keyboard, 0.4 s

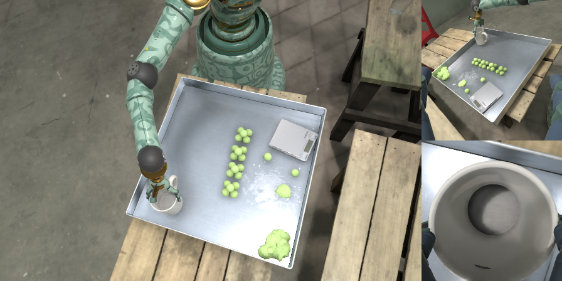R -229 881 192, -2 93 -37, -100 -1 3, 72, tips 0 -41 97, 0 42 97. L 328 571 610, -86 28 -43, -33 33 88, 83, tips 0 50 96, 0 -49 97. Camera 982, -10 92 38, 99 11 0

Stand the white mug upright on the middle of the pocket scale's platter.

R> d62 r42 w33 q6 x15
